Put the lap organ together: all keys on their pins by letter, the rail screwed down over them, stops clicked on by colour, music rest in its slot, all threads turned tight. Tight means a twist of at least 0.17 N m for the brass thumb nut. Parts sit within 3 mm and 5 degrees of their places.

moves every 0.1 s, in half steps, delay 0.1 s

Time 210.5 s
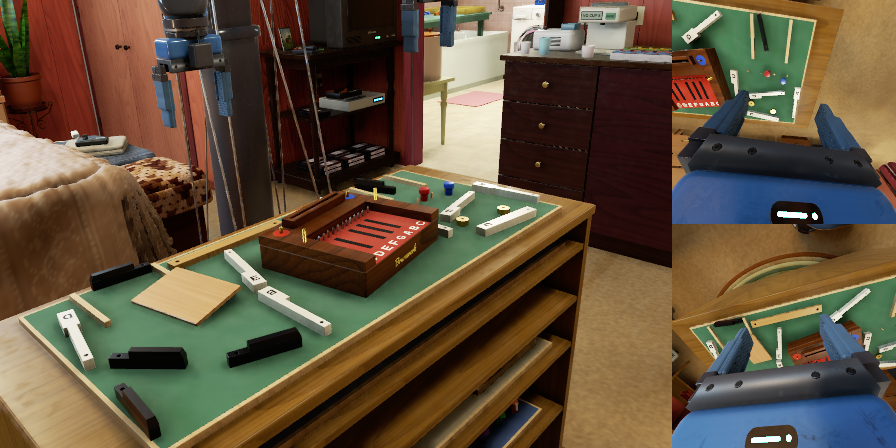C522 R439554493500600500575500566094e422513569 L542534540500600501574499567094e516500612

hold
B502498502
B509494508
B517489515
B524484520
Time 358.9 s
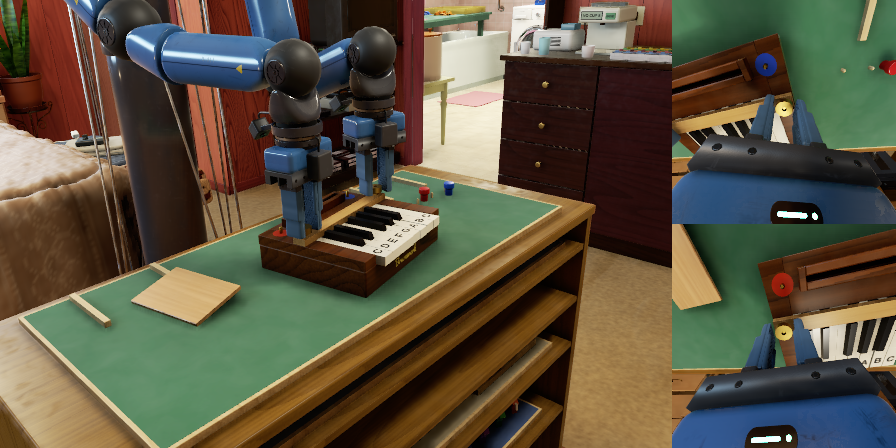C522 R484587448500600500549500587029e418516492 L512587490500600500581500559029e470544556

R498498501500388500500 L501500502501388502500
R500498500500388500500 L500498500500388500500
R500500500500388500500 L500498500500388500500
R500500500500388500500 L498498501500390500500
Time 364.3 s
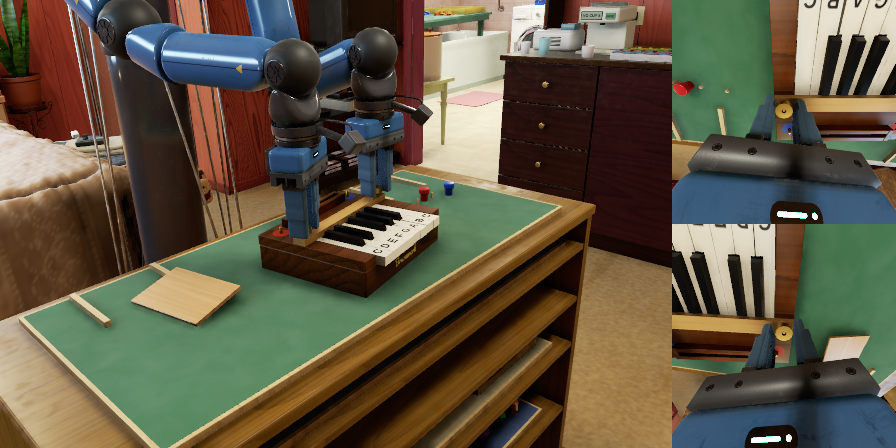C522 R484587448500600500465500406029e418516492 L513588490500600500429500429029e471544556

hold
hold
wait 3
R501498502500454500500 L500500500500454500500
R501498502500406500500 L500500500500406500500
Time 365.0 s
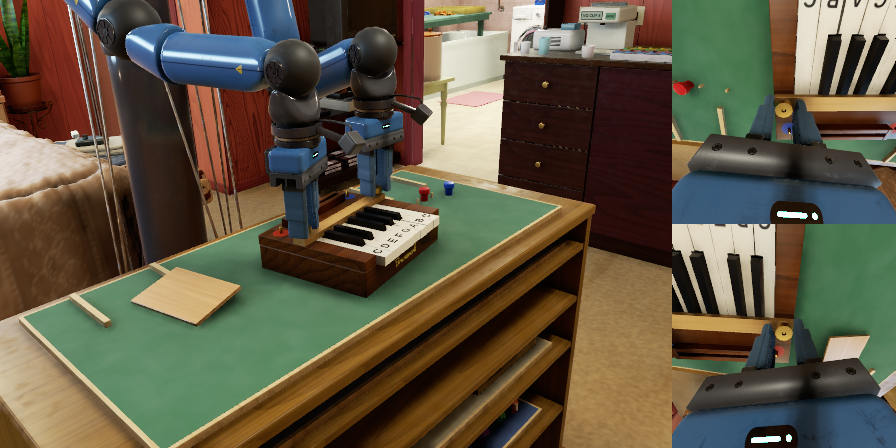C522 R484587448500600500465500406029e418516492 L512588490500600500430500429029e471544557

R500500500500390500500 L500500500500390500500
R500500500500388500500 L500498500500388500500
R500498500500388500500 L500498500500388500500
R500498500500388500500 L498500501501388502500
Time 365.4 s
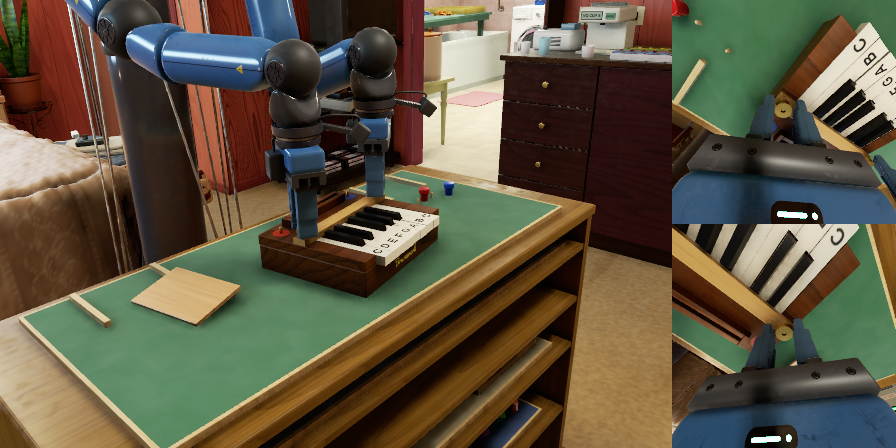C522 R484587448500600500540500408029e418516492 L513588490500600500498500400029e470544557

R498500501500388500500 L498500501501388502500
R500500500500388500500 L500500500500388500500
R500500500500388500500 L500498500500388500500
R500498500500388500500 L501498502501388502500
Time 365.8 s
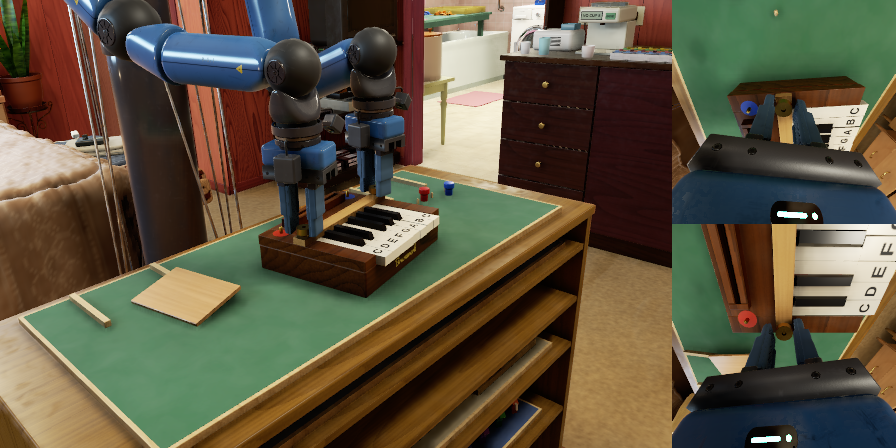C522 R484587448500600500595500470029e418516492 L512588490500600500574500433029e470544557

R498500501500388500500 L500500500501388502500
R500500500500388500500 L500500500500388500500
R500500500500390500500 L500500500500390500500
R500498500500388500500 L500500500500388500500
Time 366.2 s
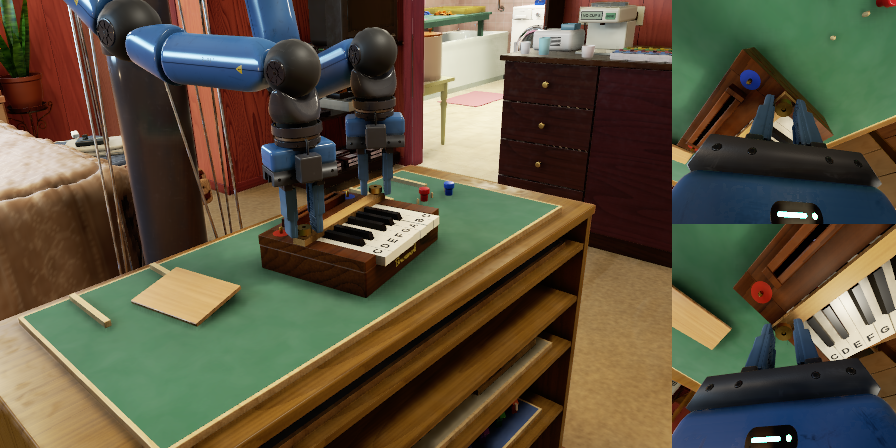C522 R484587448500600500586500551029e418516492 L513588490500600500599500511029e470544557

R498498501500388500500 L500498500500388500500
R500500500500388500500 L498498501500388500500
R500500500500388500500 L498500501501388502500
R500498500500388500500 L500500500501388502500
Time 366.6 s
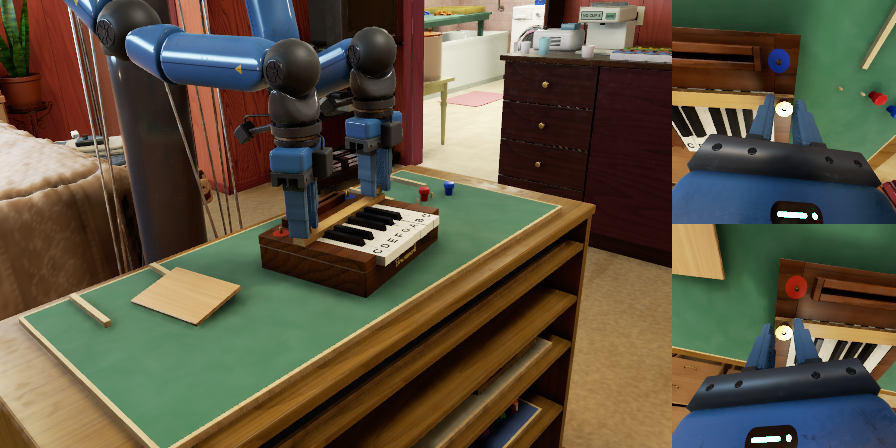C522 R484587448500600500519500598029e418516492 L512587490500600500558500581029e470544557

R500500500500388500500 L500498500500388500500
R501500502500388500500 L500498500500388500500
R501498502500390500500 L500500500500390500500
R498498501500388500500 L500500500500388500500
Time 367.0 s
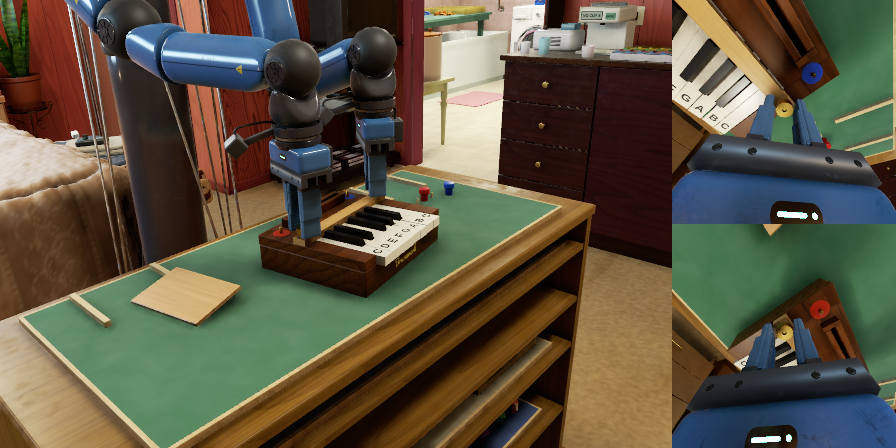C522 R484587448500600500439500579029e418516492 L512587490500600501477499597029e471544556

R498500501500388500500 L500500500500388500500
R500500500499388498500 L500500500500388500500
R500500500499388498500 L500498500500388500500
R500500500500396500472 L500498500500396500472
